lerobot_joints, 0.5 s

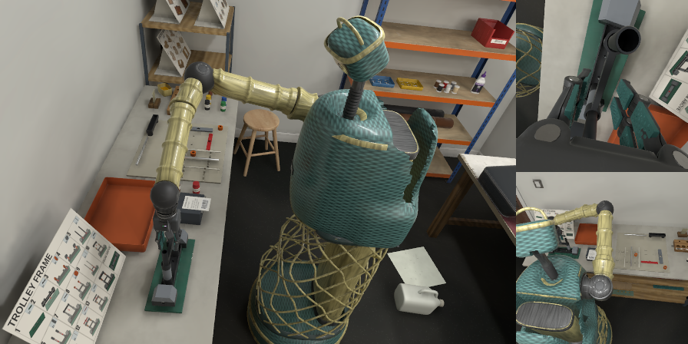R joints 105 0 68 94 104 68 -2, 622 261 191, 1 0 -100, 100 1 1, 40. Torso joints 707. Base. Camera 399 1040 1223, -5 -75 -65, -99 -2 10
{"j1.pos": 105.0, "j2.pos": -0.2, "j3.pos": 68.1, "j4.pos": 94.4, "j5.pos": 104.1, "j6.pos": 67.6, "j7.pos": -1.8, "grip.pos": 36, "t1.pos": 706.8, "forward.pos": 0.0, "left.pos": 0.0, "turn_left.pos": 0.0}

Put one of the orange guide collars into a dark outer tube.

{"j1.pos": 108.8, "j2.pos": 0.9, "j3.pos": 71.6, "j4.pos": 94.5, "j5.pos": 108.0, "j6.pos": 71.5, "j7.pos": -3.1, "grip.pos": 43, "t1.pos": 706.7, "forward.pos": 0.0, "left.pos": 0.0, "turn_left.pos": 0.0}
